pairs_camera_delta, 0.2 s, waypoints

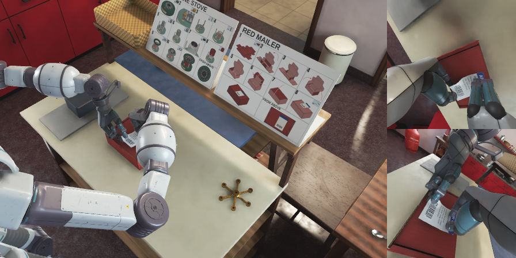R -238 13 1575, -1 64 77, -66 -58 48, 7, tips 21 39 153, 23 78 155, 9 54 93. L -315 33 1536, 64 77 1, 57 -46 -68, 4, tips 22 -40 153, 24 -76 155, 9 -54 93. Base. Camera 1302, 0 -65 -76

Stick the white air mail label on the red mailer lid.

R: position x=+0 y=+1 z=-1 rotation rx=+0.1 ry=-0.1 rz=+0.2 grip=+2 thumb thumb_x=+1 thumb_y=-2 thumb_z=+1 index index_x=-1 index_y=+1 index_z=+0 middle middle_x=+0 middle_y=+0 middle_z=+0 | L: position x=+1 y=+0 z=+1 rotation rx=+0.2 ry=+0.2 rz=-0.2 grip=+1 thumb thumb_x=+0 thumb_y=+0 thumb_z=+0 index index_x=-1 index_y=-1 index_z=+0 middle middle_x=+0 middle_y=+0 middle_z=-1 | base forward=+0 left=+0 turn_left=+0.0
